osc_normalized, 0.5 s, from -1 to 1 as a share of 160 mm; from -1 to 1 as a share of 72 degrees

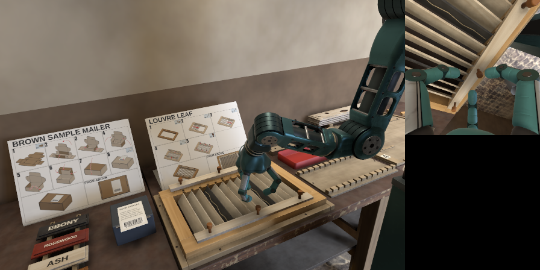R 150 339 905, -4 -2 -100, -98 -20 4, 52, tips 0 -34 140, 29 17 139, -29 17 139. Base. Camera -435 578 1369, 91 -15 -38, -19 -98 -8

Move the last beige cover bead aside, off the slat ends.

[-0.174, -0.039, -0.043, 0.006, 0.003, 0.000, 0.30, 0.000, 0.000, 0.000, 0.000, 0.000, 0.000, 0.000, 0.000, 0.000, 0.000, 0.000, 0.000]
